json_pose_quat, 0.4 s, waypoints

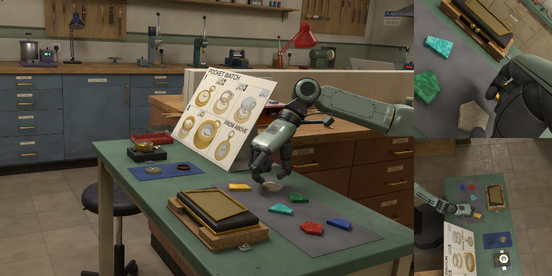R 499 -236 18, 0 0 -100, 99 11 0, 31, tips 22 22 130, 22 91 132, 8 53 89, -13 48 80. Base. Camera 1174 583 404, -48 -84 -26, -87 49 6
{"arm": {"position": [0.499, -0.236, 0.018], "rotation": [0.000, 0.666, 0.746, 0.000], "gripper": 0.031, "thumb": [0.022, 0.022, 0.130], "index": [0.022, 0.091, 0.132], "middle": [0.008, 0.053, 0.089], "ring": [-0.013, 0.048, 0.080]}, "base": [0.000, 0.000, 0.000]}

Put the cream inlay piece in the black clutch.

{"arm": {"position": [0.499, -0.236, -0.003], "rotation": [0.001, 0.666, 0.746, 0.000], "gripper": 0.030, "middle": [0.008, 0.053, 0.090]}}
